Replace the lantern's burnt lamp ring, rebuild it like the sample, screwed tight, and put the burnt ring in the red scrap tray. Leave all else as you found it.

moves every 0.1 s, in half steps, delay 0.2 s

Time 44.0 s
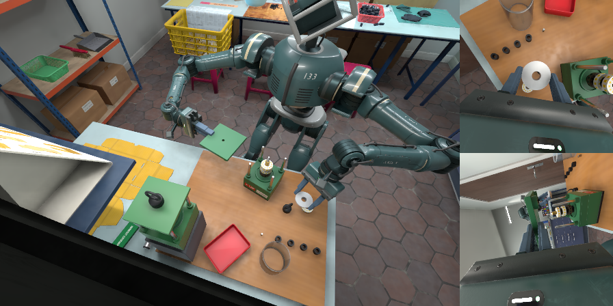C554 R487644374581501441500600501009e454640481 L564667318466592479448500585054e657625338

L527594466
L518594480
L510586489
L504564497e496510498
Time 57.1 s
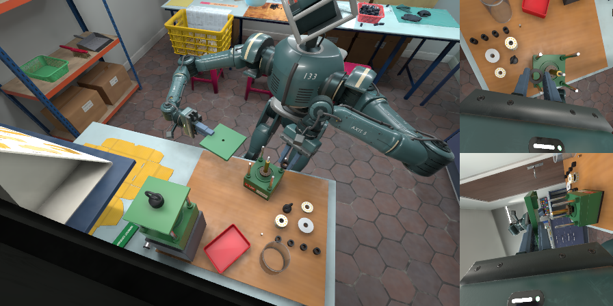C554 R487644374581501441500600501009e454640481 L553652344470591472431500573027e640617331

L572574450498476499500
L565582456498478499500
L553592463500482500500
L542598473501488498500
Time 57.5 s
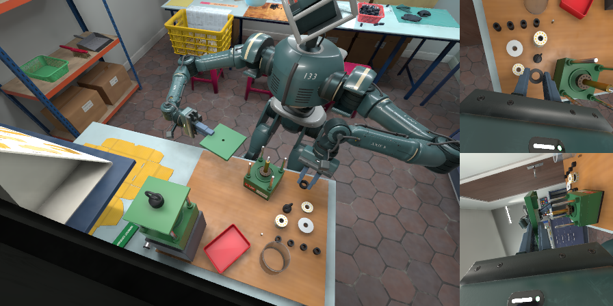C554 R487644374581501441500600501009e454640481 L569667332476591467419500558027e657624338

L525590485499492497500
L512576494
L504552500
L502530501
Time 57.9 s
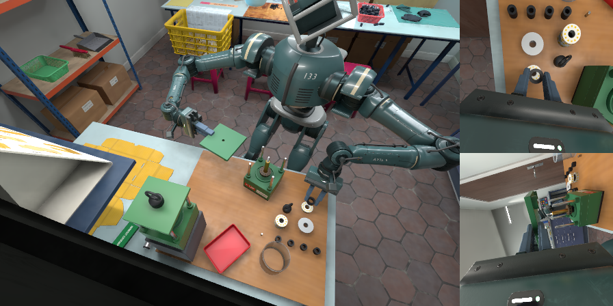C554 R487644374581501441500600501009e454640481 L576686327480592465414501551027e661629341

L500512500
hold
hold
L497508501
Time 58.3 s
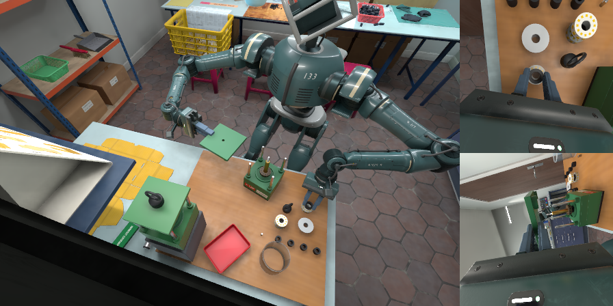C554 R487644374581501441500600501009e454640481 L576692327480591465414501551027e661631341

L497514501
L498512499
L500506500499500502513
hold
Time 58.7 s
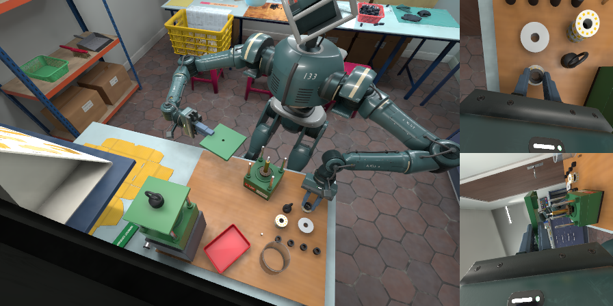C554 R487644374581501441500600501009e454640481 L576694327480591465414501551027e661631340

hold
hold
hold
hold
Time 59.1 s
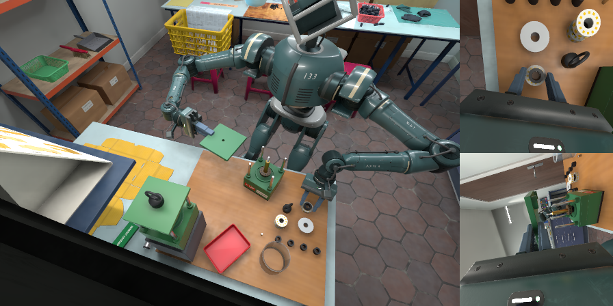C554 R487644374581501441500600501009e454640481 L576695327479591465414500551040e661631340

L500474500
L498446499
L495416502500502500500
L488398506503504499500
L478392514503508499500e480468486
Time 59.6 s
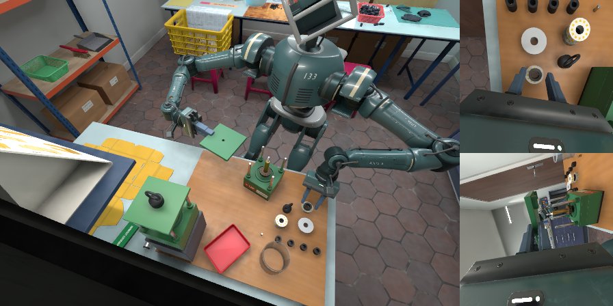C554 R487644374581501441500600501009e454640481 L576684327479591465414500551040e662629341

Re500500500 L465396523500510500518e464464478
L449406533500516500500
L436416542500520500500
L426428549500524500500
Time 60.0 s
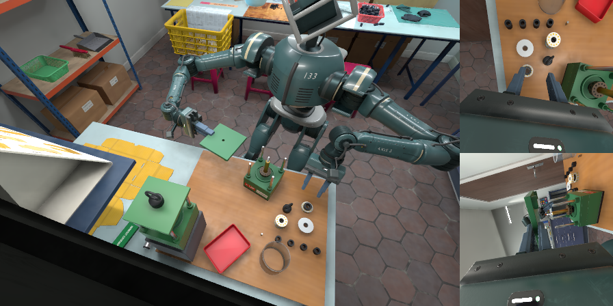C554 R487644374581501441500600501009e454640481 L569662332476591467419500558052e655622337

L418440556500526500500
L412454560500528500500
L409466561502530501500e401470484
L413478558501530503500e408472494
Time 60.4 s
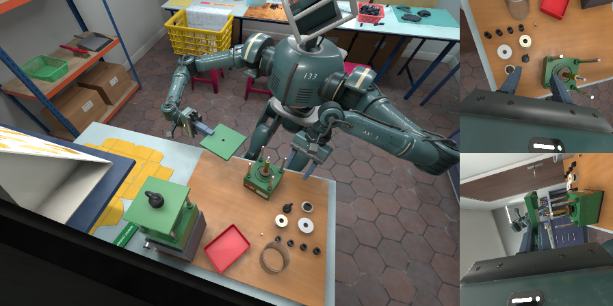C554 R487644374581501441500600501009e454639481 L552649344471591472431501573058e635615330

L423488554499526502500
L449500538500518500500
L474508518500510500500
L491508505
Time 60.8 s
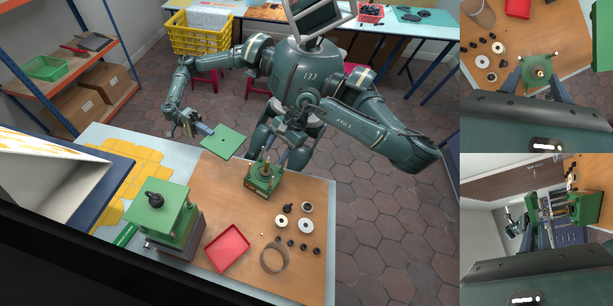C554 R487644374581501441500600501009e454640481 L536646355466592478446501584058e618611329

hold
hold
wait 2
L502524501
L502550501
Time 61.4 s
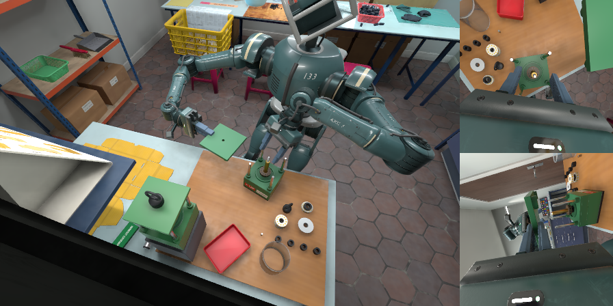C554 R487644374581501441500600501009e454640481 L535647356466591478447500585058e617612329

L500572500
L500584500
L501588503
L501582503
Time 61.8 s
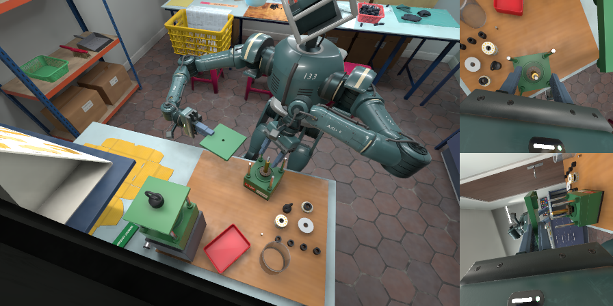C554 R487644374581501441500600501009e454640481 L535658356466591478447500585058e617619328

L500562500
L500540500500500500476
L500520500
L502508501
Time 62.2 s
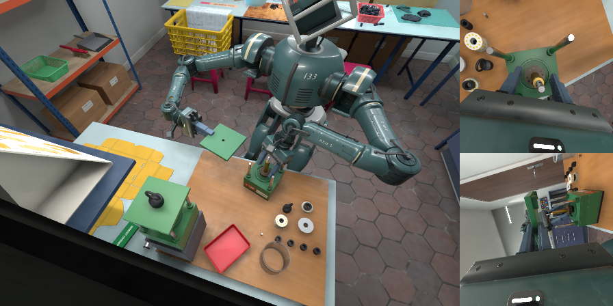C554 R487644374581501441500600501009e454640481 L535674356466591478447500585058e617626328

hold
hold
L500482500
L500460500
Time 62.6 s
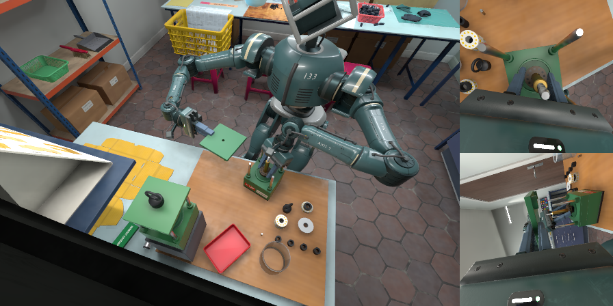C554 R487644374581501441500600501009e454640481 L535675356466591478447500585042e618627328

L500438500
L500426500
L500420500e502454501
L498420499e498452504
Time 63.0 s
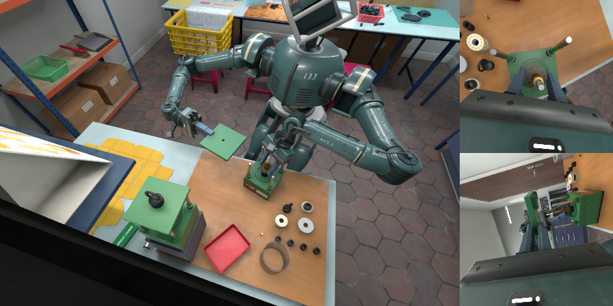C554 R487644374581501441500600501009e454640481 L535668356466591478447500585042e618623328

L498422499
L499430497
L493450488500498500500
L484476473502496501500
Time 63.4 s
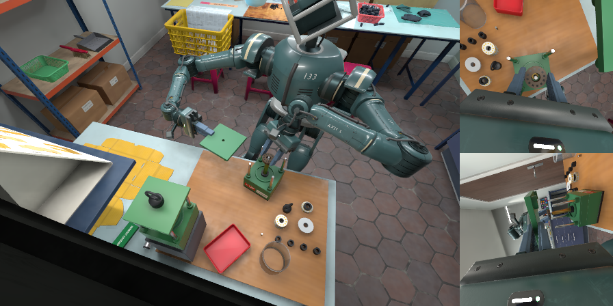C554 R487644374581501441500600501009e454640481 L535649356466591478447500585042e617612329

L469506448500494500500
L458530425500492500500
L452546415499490502500
L451552412497490501500
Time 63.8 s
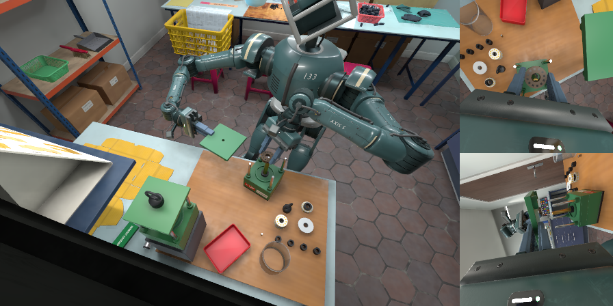C554 R487644374581501441500600501009e454640481 L532645350466592478445500584042e616612329

L450558414497490501500
L452560415499488502500e466524502
L454562416500488500500e465522503
L454562416497490501500
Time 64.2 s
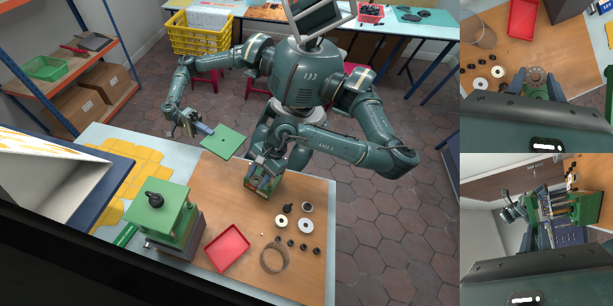C554 R487644374581501441500600501009e454639481 L519657330468592475438500579042e609619329

L453566418497492501500
L453566418499490502500
L453566418499490502500
L454564420498490499500
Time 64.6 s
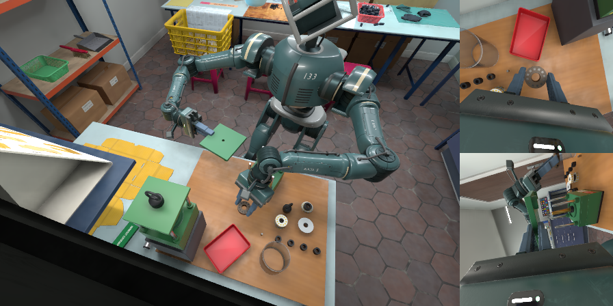C554 R487644374581501441500600501009e454640481 L509670312470592473433500574042e599626331

L458562429498492499500
L463556438497494501500
L477542460497496501500
L489528481
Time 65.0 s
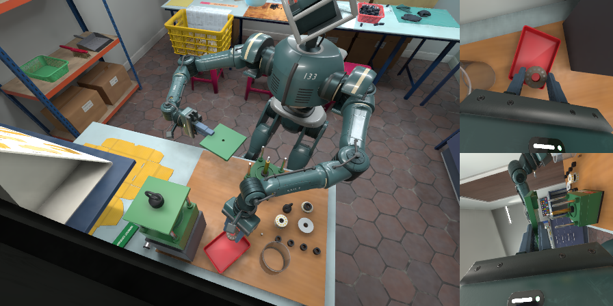C554 R487644374581501441500600501009e454640481 L500684295473592471428500569042e584632337

L495514496499498502500
hold
L500500500
hold
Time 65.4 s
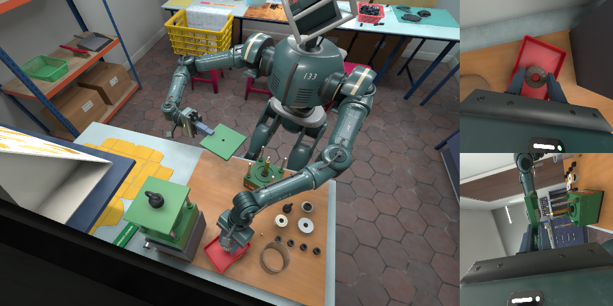C554 R487644374581501441500600501009e454640481 L497689291472591470426500568042e581634339

L500502500
L500516500
L500532500
L500536500
L499530502
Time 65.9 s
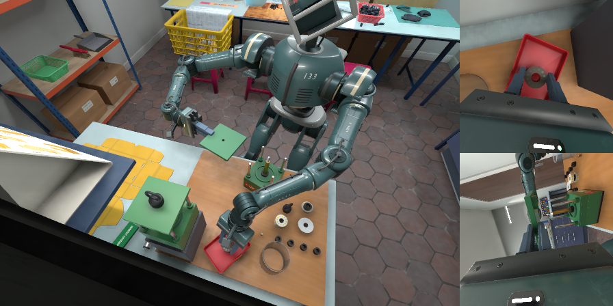C554 R487644374581501441500600501009e454640481 L497692291472591470426500568042e580636340

L499518502
L500510500500500500510
L500508500501500498509
L500502500
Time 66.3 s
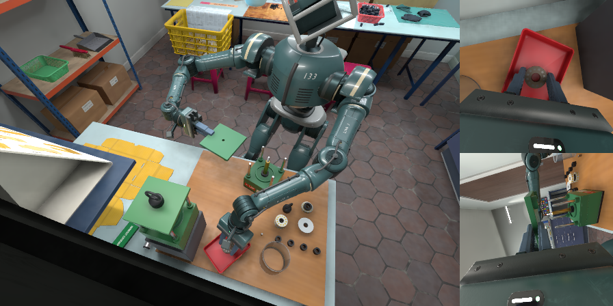C554 R487644374581501441500600501009e454640481 L497696291472591470426500568048e580638341

L499500502500500500500
hold
hold
hold
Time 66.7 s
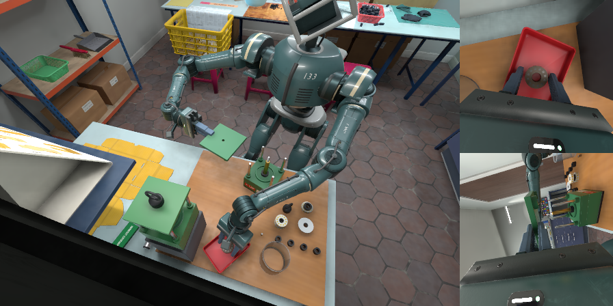C554 R487644374581501441500600501009e454640481 L497696291472591470426500568051e579638341

hold
L501480498
L501462498
L504460502e514474489
L513470506
L535478515500498500500
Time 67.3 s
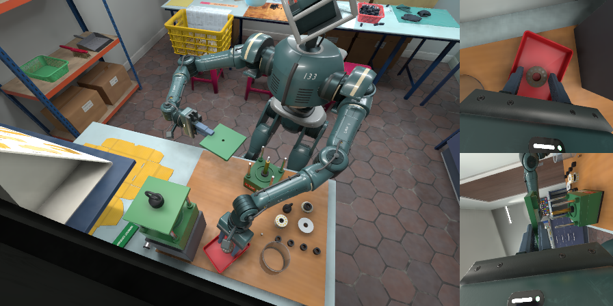C554 R487644374581501441500600501009e454640481 L497691291472591470426500568051e581635339

L559478526500494500500
L580478536500494500500
L591478541500494500507
L595478543500492500500
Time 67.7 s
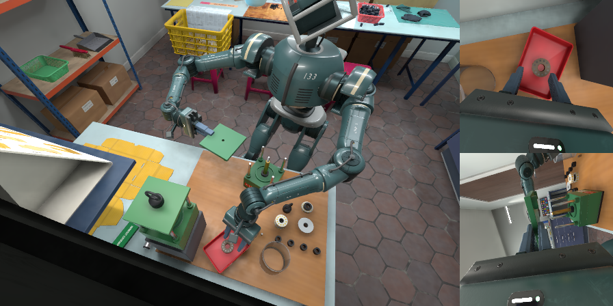C554 R487644374581501441500600501009e454640481 L507686295473591469425500566051e597632332

L597480544502492501500e598484485
L597482544502492501500e596484493
L598484545503492499500e598490500
L598486545501492498500e590488505
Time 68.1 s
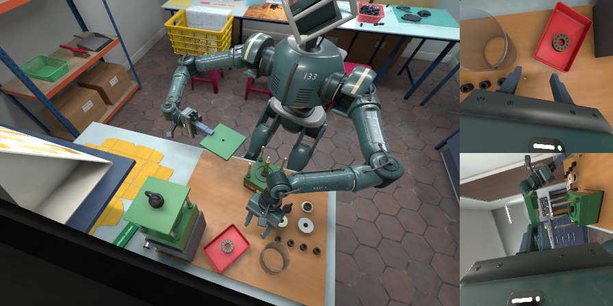C554 R487644374581501441500600501009e454639481 L527682305474591468421500562058e619629328

L597490544501494498500
L597492544500494500500
L598496545500492500500
L598504545501492498500
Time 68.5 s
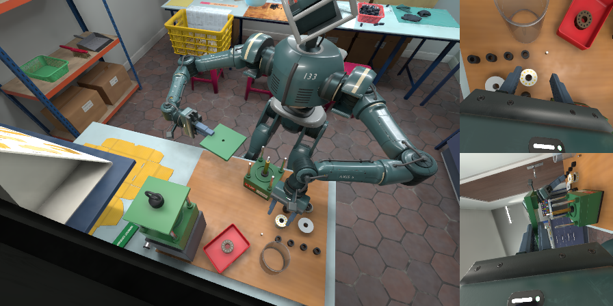C554 R487644374581501441500600501009e454640481 L548680314476591466418500557058e639627331

L595512543503492499500
L582526537503494499500
L565538531500494500500
L540540519
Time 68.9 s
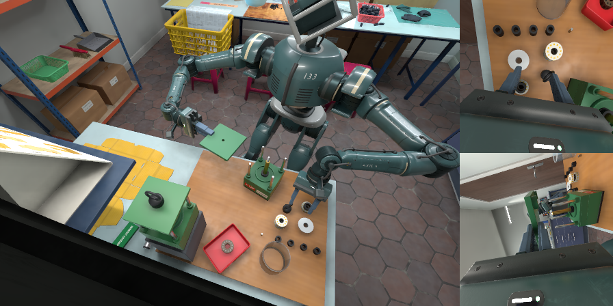C554 R487644374581501441500600501009e454640481 L569681323478591465415500552058e657628338

L518534509
L504522502
L501508498501500498500
hold
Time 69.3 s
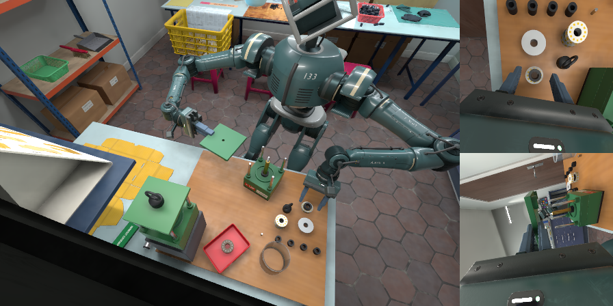C554 R487644374581501441500600501009e454640481 L576689327479591465414500551058e662629341

hold
hold
L500518500
L499536502
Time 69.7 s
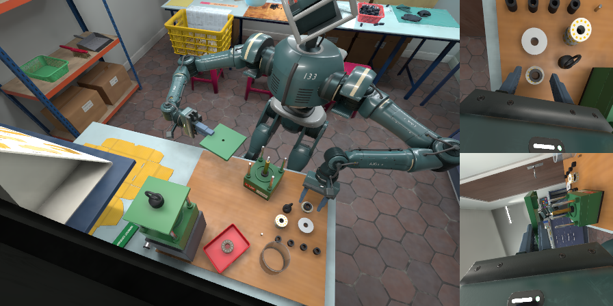C554 R487644374581501441500600501009e454640481 L576689327479591465414500551058e662629341

L501540503
L502530501500500500476
L500518500
L500508500
